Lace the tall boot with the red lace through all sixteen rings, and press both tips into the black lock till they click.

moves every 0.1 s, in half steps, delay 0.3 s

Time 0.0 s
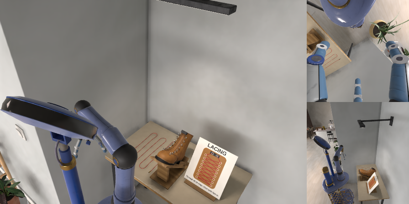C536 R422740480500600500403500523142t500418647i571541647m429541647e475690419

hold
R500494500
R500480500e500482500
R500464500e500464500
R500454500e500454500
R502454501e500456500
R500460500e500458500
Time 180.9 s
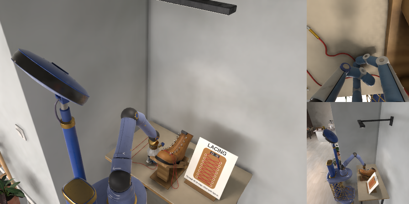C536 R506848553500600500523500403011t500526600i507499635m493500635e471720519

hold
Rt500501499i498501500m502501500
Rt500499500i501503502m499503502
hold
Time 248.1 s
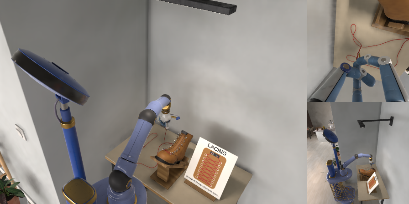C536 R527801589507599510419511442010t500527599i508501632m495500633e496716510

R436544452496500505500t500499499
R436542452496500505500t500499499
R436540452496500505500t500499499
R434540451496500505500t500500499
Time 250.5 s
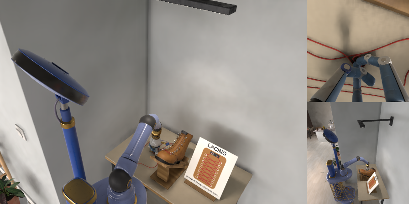C536 R511847577500600500420500441010t500527598i508501632m495500633e496731518

Rt500500501
hold
Rt500500502
hold
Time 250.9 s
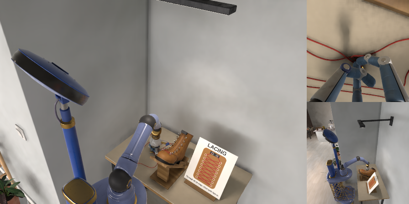C536 R511847577500600500420500441010t500527598i508501632m495500633e496731518

hold
Rt500500498
hold
R498496499
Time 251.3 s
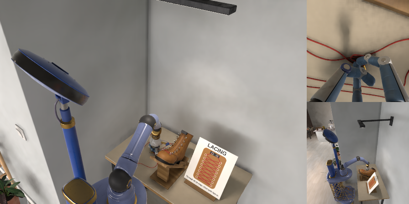C536 R511847577500600500420500441010t500527600i508501632m495500633e496731518

R493480497
R488464492
R482456487t500500501
R474456484
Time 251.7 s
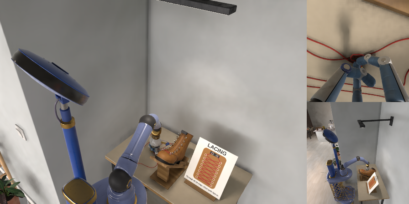C536 R510845577500600500420500441010t500527598i508501632m495500633e495730518

R458460477500504500500t500500502
R443464466500508500500t500500502
R433468459497510501500
R431472458497512501500t500500498
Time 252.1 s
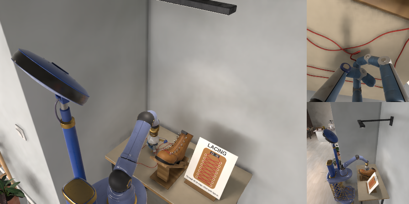C536 R504837574500600501419501441010t500527599i508501632m495500633e492720514

R435478460499512502500e455458482
R448488465499510502500e462470487
R480508487e486498502
R514526508e510522516
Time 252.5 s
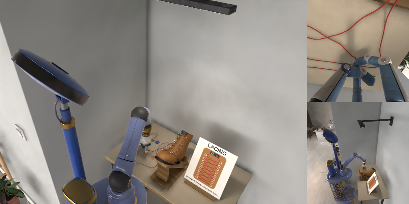C536 R488831564500600501414500449010t500527598i508501632m495500633e483709510

R531532518t500500501e521532521
R535528520e522532519
R535526520t500500502e521532516
R535526520t500500502e519532515
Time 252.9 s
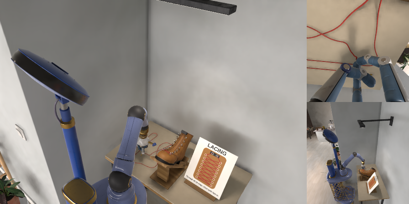C536 R490835565499600500413500450011t500527598i508501632m495500633e483711512

R530532516e519534515
R523536512501500498500t500500498e515534515
R516538509
R509532504
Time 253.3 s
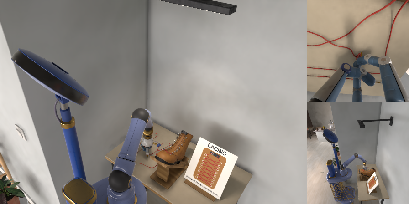C536 R497841569499600500413499450010t500527600i508501632m495500633e487719515

R504518502
hold
Rt500500501
hold
